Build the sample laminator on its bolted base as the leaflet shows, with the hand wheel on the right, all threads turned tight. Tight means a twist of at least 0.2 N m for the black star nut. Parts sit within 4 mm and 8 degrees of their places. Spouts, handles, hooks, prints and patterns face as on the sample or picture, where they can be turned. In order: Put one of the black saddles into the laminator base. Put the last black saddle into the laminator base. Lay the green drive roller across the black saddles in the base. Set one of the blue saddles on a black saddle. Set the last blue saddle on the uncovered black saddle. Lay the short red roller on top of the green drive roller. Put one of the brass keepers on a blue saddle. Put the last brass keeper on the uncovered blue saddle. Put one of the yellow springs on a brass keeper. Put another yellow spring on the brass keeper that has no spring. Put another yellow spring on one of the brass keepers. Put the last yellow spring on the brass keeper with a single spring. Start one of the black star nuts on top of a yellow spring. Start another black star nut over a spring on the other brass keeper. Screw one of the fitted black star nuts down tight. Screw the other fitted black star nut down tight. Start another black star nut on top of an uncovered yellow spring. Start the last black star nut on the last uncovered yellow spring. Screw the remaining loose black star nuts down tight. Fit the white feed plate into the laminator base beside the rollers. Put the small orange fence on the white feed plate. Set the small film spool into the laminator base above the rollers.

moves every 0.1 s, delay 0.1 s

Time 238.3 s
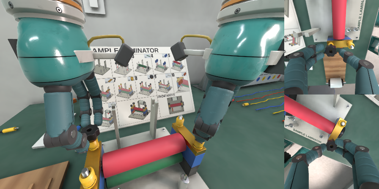C526 R530536280498600501567500574019t500480645i512516646m488515646e583425268 L478535278499600498519499402035t500526646i512474646m488475646e404479277 E500526

R499500501500522500500
R500499501500520500500
R500499501501513500500
hold
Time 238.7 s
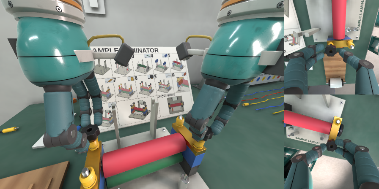C526 R530536280498600502583500555019t500480645i512516646m488515646e580423268 L478535278499600499519499402035t500526646i512474646m488475646e404479277 E500526

R500499501500503500500
hold
hold
Rt500522490i500484493m500482492
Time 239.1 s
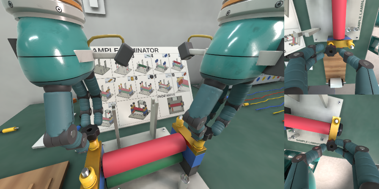C526 R530536280499600503585500552019t500480645i512516646m488516646e580422267 L478535278499600499519499402035t500526646i512474646m488475646e404479277 E500526

Rt500508498i500494498m500493498
Rt500499500i500501500m500501500
Rt500498500i500502500m500502500
Rt500497500i500504500m500503500
Rt500497500i500505500m500503500
Rt500496500i500508501m500507500
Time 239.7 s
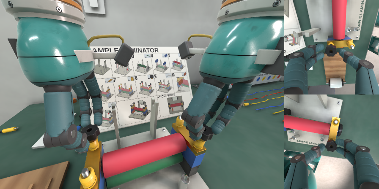C526 R530536280498600503586500551026t500476645i512518646m488519647e580422267 L478535278499600499519499402035t500526646i512474646m488475646e404479277 E500526

Rt500496500
Rt500499500
Rm500502500
hold
hold
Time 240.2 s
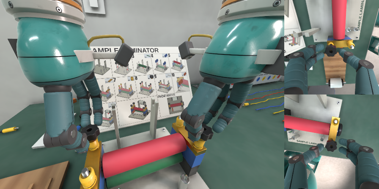C526 R530536280499600503586500551035t500473645i512525647m488525647e580422267 L478535278499600498519499402035t500526646i512474646m488475646e404479277 E500526

R500496500 L500495500
R500490500 L500489501
R502483500500497500500 L498483503500497500500
R505478501500493500500 L494480505500492500500t500502500i500499500m500499500
